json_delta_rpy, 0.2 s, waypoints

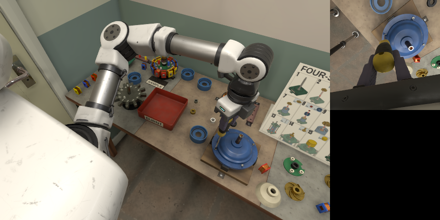R 580 -253 1030, -1 0 -100, 91 -41 -1, 30. Base. Camera 199 -266 1499, 54 34 -77, 53 -85 -1

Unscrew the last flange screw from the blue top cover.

{"arm": {"position": {"x": -0.6, "y": 0.8, "z": 5.0}, "rotation": {"roll": 0.0, "pitch": 0.0, "yaw": -12.0}, "grip": 0.18}, "base": {"forward": 0.1, "left": 0.2, "turn_left": 0.0}}
